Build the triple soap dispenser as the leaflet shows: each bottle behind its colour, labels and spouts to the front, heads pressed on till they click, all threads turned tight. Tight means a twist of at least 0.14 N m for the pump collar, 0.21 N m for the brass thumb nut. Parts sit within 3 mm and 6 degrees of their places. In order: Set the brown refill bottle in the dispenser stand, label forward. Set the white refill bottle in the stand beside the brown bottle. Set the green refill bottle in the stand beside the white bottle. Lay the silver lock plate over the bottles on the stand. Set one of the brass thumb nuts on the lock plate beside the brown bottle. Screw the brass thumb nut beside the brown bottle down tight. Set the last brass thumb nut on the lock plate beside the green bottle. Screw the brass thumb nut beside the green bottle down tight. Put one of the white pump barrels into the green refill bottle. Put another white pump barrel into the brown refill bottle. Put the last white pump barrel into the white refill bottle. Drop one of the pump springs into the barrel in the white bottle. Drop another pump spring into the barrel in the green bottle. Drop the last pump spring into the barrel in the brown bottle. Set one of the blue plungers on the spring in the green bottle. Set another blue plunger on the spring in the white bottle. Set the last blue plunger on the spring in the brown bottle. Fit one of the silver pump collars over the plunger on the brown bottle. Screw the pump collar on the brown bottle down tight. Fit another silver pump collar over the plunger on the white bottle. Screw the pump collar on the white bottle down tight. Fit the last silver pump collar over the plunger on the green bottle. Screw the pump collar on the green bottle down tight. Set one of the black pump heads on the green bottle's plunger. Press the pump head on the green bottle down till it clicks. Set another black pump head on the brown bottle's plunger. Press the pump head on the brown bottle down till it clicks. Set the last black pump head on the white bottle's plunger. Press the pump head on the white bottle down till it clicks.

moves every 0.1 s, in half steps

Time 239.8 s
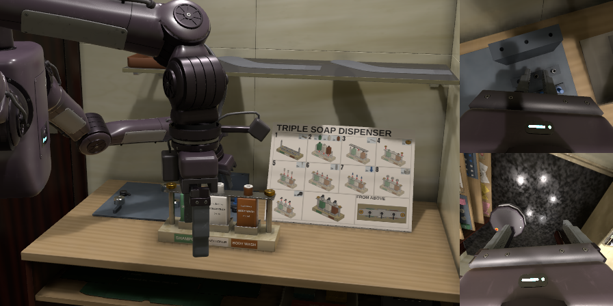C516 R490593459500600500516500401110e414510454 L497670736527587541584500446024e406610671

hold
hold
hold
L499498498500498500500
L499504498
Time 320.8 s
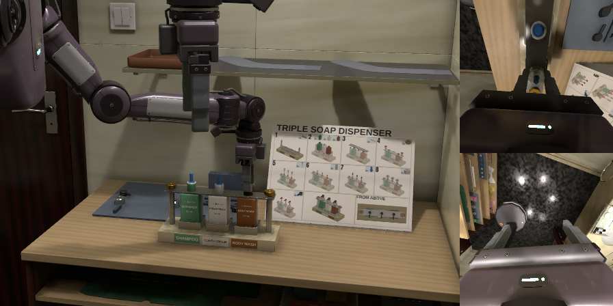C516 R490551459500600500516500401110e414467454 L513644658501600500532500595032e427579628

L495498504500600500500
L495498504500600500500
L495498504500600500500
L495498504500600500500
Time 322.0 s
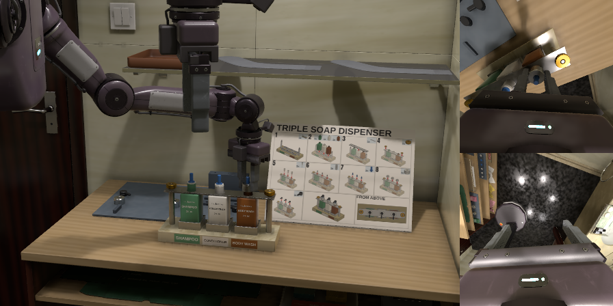C516 R490551459500600500516500401110e414468454 L513644658500600499572500430032e428576638

hold
L494498502500498500510
hold
hold
hold
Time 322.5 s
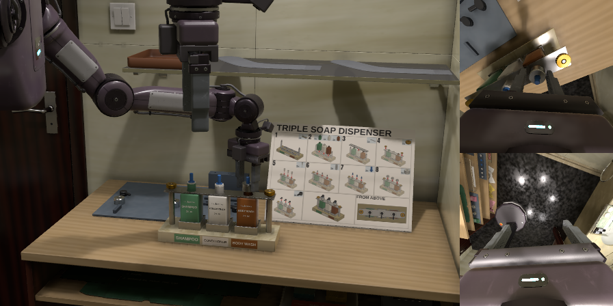C516 R490550459500600500516500401110e414468454 L512644658500600500572500430042e428577638

L498498501500476500500
L500498500500434500500
L500500500499404498500
L498498501499396498500
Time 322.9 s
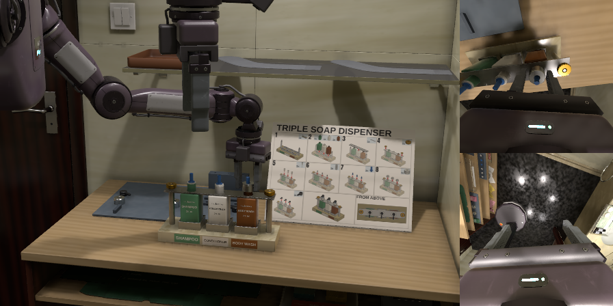C516 R490551459500600500516500401110e414468454 L513644658500600499595500468042e427578635

L496498501500398500500
L496498501500398500500
L498498501500396500500
L498500501500398500500
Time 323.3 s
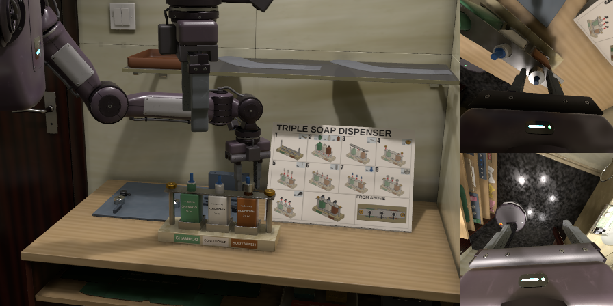C516 R489550459500600500516500401110e414468454 L513644658501600499589500546042e426580632

L498500501500398500500
L496498501500398500500
L496498501500398500500
L497498503500398500500e525482487
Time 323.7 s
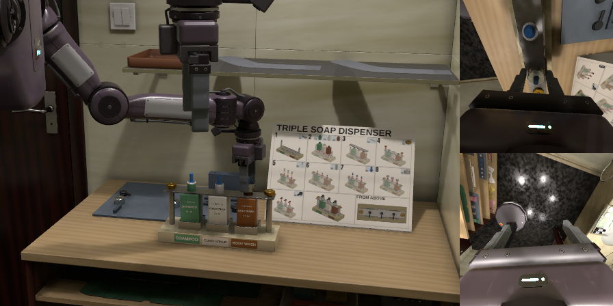C516 R490551459500600500516500401110e414468454 L513644658501600500539500592042e427580629

L497498503500396500500
L498498501501396502500
L496500501501398502500
L496498501500398500500
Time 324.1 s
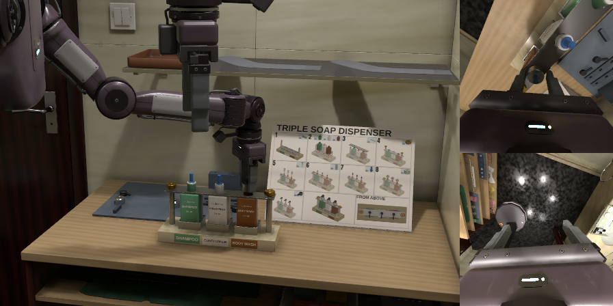C516 R490551459500600500516500401110e414467454 L513644658500600501451500587042e432576626

L496498501500398500500
L496498501500398500500
L496498501500398500500
L496498501500396500500
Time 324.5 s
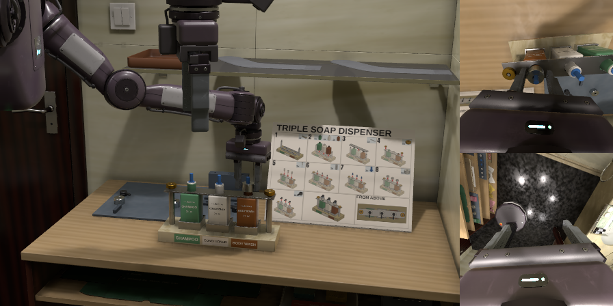C516 R490551459500600500516500401110e414467454 L513644658500600501403500526042e438570623

L496498499500398500500
L496498499500398500500
L496498501500398500500
L496498501500396500500
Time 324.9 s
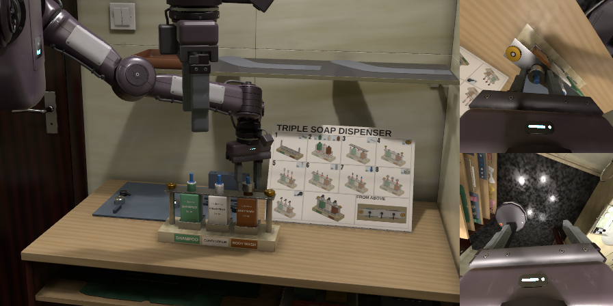C516 R490551459500600500516500401110e414467454 L513644658500600500414500448042e444563622

L496496501500396500500
L496496501500398500500
L496498501500398500500
L496498499500396500500
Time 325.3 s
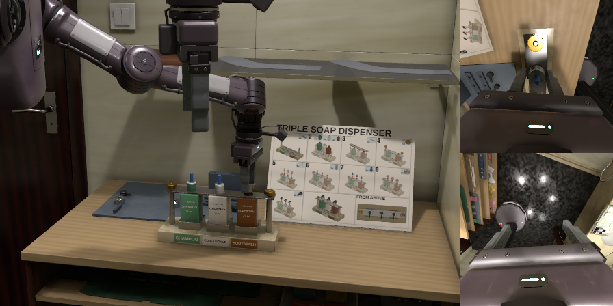C516 R490551459500600500516500401110e414467454 L513644658499600500477499403042e447558623

L496496501500420500500
L496498501500464500500
hold
hold
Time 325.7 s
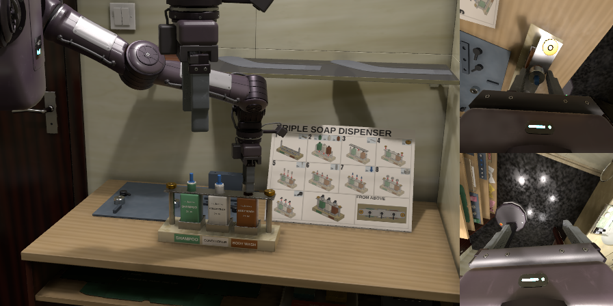C516 R490551459500600500516500401110e414467454 L513644658499600499514500401042e448556623

L494498502500500500484
hold
hold
hold
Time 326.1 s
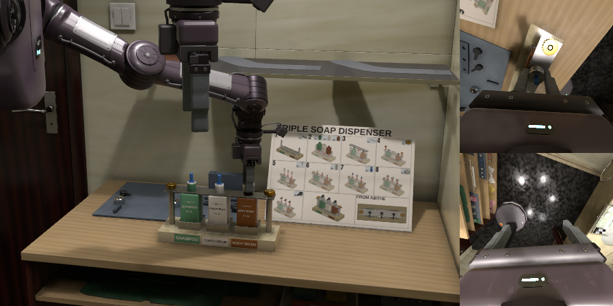C516 R490551458500600500516500401110e414467454 L513644658499600499514500401032e448556623

hold
hold
L494498502500524500500
L494498502500568500500
L494498502500596500500
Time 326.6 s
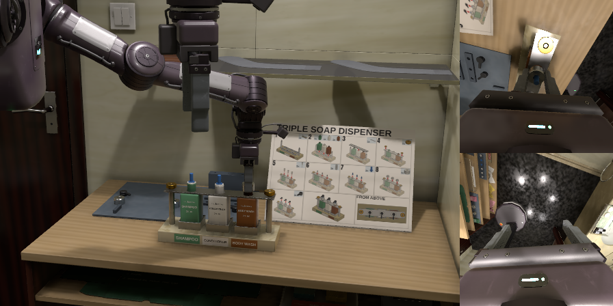C516 R490551459500600500516500401110e414467454 L513644658499600500490499401032e448557623

L494498502500606500500e489518500
L494498502500606500500
L495498504500606500500
L495498504500606500500
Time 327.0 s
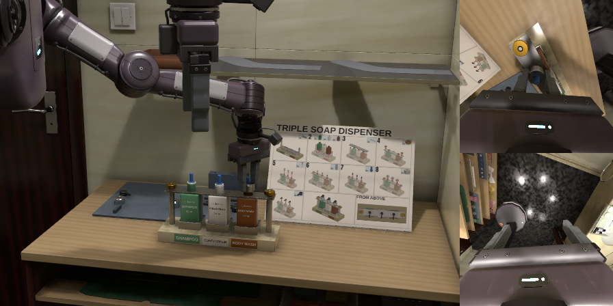C516 R490551459500600500516500401110e414467454 L513644658499600500420499439032e445562622

L495498504500606500500
L495498504500606500500
L495498504500604500500
L495498504500604500500
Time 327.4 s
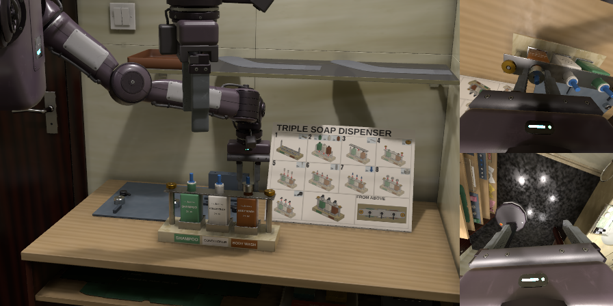C516 R490551459500600500516500401110e414467454 L513644658500600501401500516032e440568623

L495498504500606500500
L495498504500606500500
L495498504500606500500
L495498504500604500500
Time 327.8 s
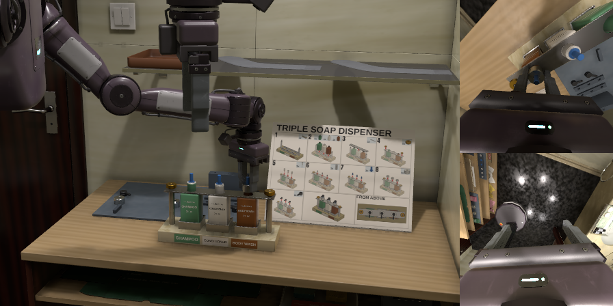C516 R490551459500600500516500401110e414467454 L513644658500600500445500583032e434574625

L495498504500604500500
L495498504500606500500
L497498503500606500500
L495498504500606500500
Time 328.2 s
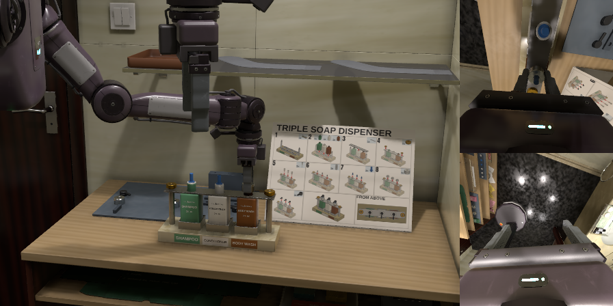C516 R490551459500600500516500401110e414467454 L513644658501600500523500597032e428579628

L495498504500604500500
L495498504500604500500
L495498504500606500500
L495498504500608500500
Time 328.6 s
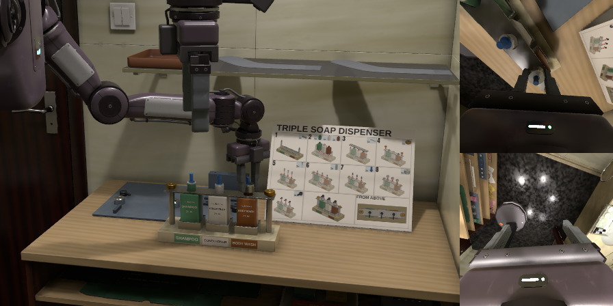C516 R490551459500600500516500401110e414467454 L513644658500600500586500551033e426580631

L498498501500608500500
L497498499499582498500
L495498498499540498500
hold
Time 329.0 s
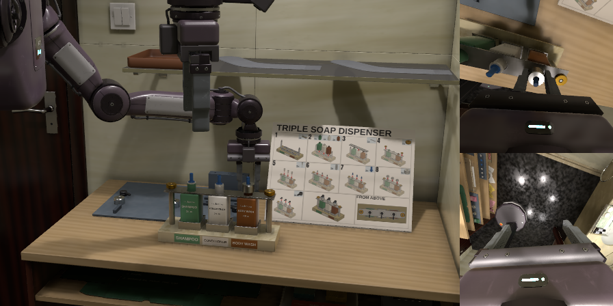C516 R490551459499600500516500401110e414467454 L513644658501600500600499496033e426579634

hold
L494498500498514501500
L494498500498526501500
L494498500500518500500
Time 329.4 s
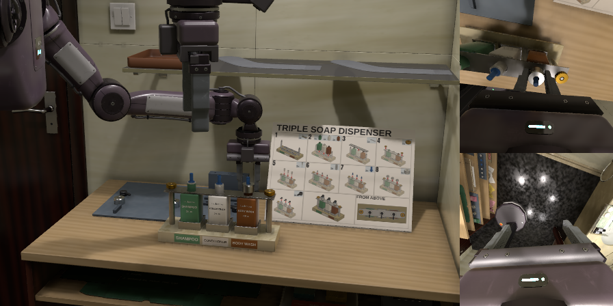C516 R490551459500600500516500401110e414468454 L513644658501600499599499486032e426579634

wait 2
L494498500500500500510
L494498500500500500509
hold
L494498500498498501500
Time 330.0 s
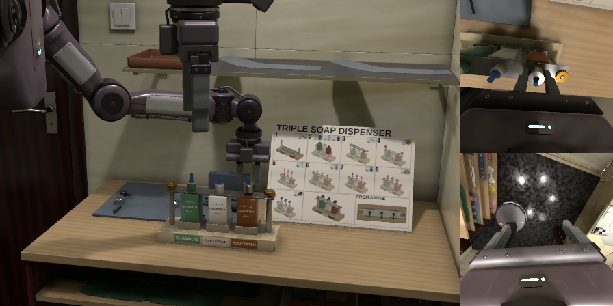C516 R490551459500600500516500401110e414468454 L513644658501600500598499482032e426579634

hold
hold
hold
hold
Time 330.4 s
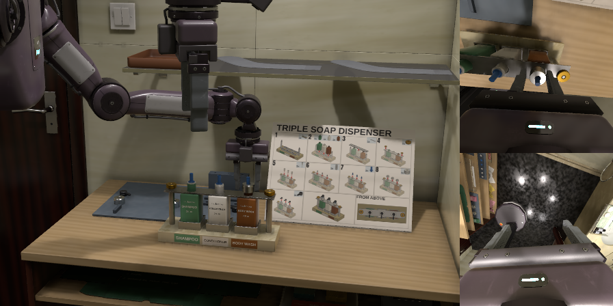C516 R489550459500600500516500401110e414467454 L513644658500600499599499483041e426579634

L498500501
hold
hold
L498500501
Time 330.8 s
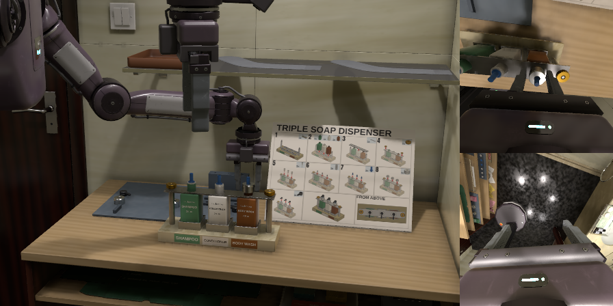C516 R490551459500600500516500401110e414467454 L513644658500600499599499483041e426579634

hold
L498498501
hold
L496494501
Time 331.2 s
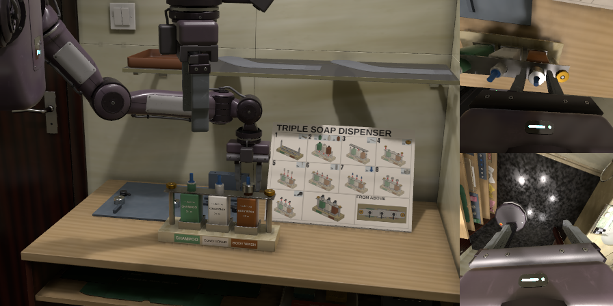C516 R490551459500600500516500401110e414467454 L513644658500600499599500483041e427578635

L496478501
L496458501
L494448502502494499500
L493450505502488499500
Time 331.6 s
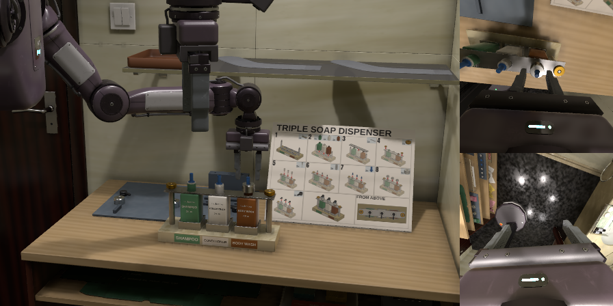C516 R490551459500600500516500401110e414467454 L513635658501600500599499486041e426579633

L493466509501480497500
L491480512501470496500
L490488514501466496500
L489490517501466496500
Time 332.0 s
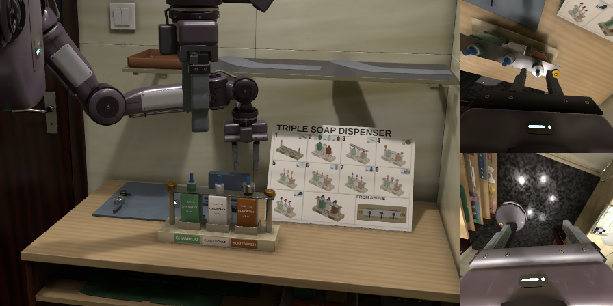C516 R490551459500600500516500401110e414467454 L511631661504600501600496509041e424581632

L489492517502466495500
L488494515502464493500
L488494515500464494500
L488494515500466494500
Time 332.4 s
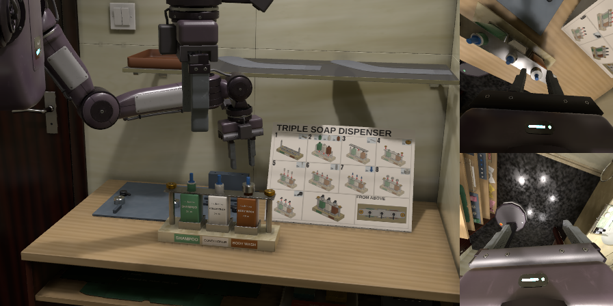C516 R490550459500600500516500401110e414467454 L509630664508600503593491536041e420583632

L490494514500466494500
L490494514500466494500
L490494514500466494500
L488494515500466494500
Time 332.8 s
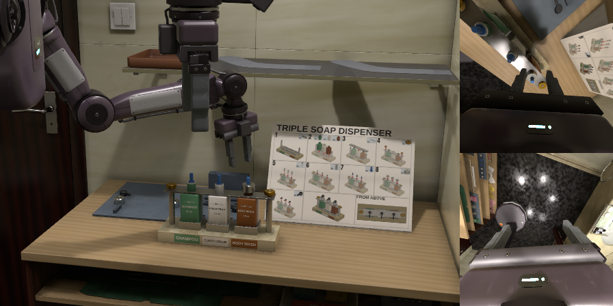C516 R490551459500600500516500401110e414467454 L507629667512599506580487559041e417585632

L488496515500466494500
L491496516497466492500
L489494517497466492500
L488496515497466492500
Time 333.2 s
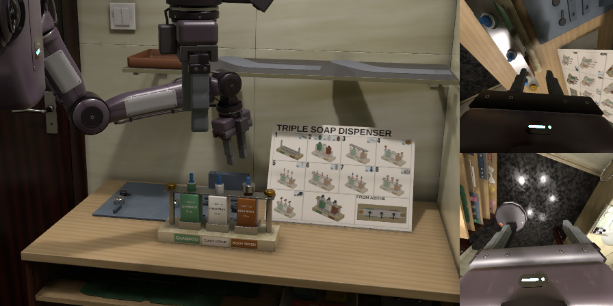C516 R490550459500600500516500401110e414467454 L506628670515599508560484578041e414587631

L490496514497466492500
L490494514497466492500
L488494515497466492500
L488496515497466492500
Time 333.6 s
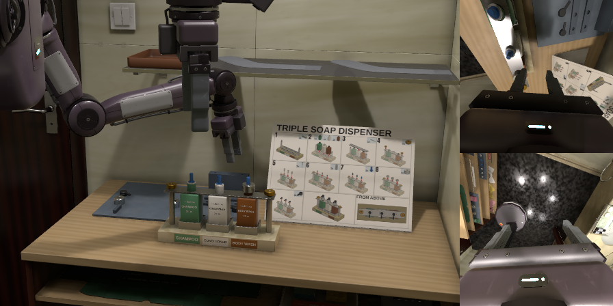C516 R490551459500600500516500401110e414467454 L504627673519598510536483592041e412588631

L488496515497466492500
L490494514497468491500
L490494514495468491500
L490496514495466491500
